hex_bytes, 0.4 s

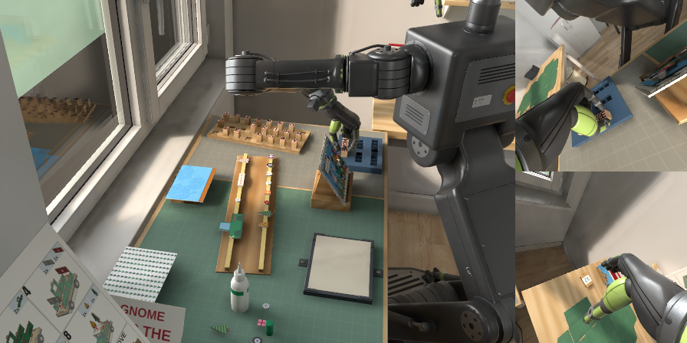R 517 489 1667, 0 100 0, -39 0 92, 96, tips 15 -12 123, 21 106 124, 4 106 125, -13 107 122, -28 104 102. L 256 806 1365, 2 100 0, -98 2 19, 9, tips 15 -31 124, 16 -65 125, 7 -45 63, -10 -43 55, -22 -42 50. Base. Camera 853, 0 55 84, 100 -1 0

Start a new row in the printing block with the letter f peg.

7FB7FE80080080080000080080080080080080080080080080080080080080080076996E5248027F865EDA380080F80080080080080181386780381884C7FA81B836800800800
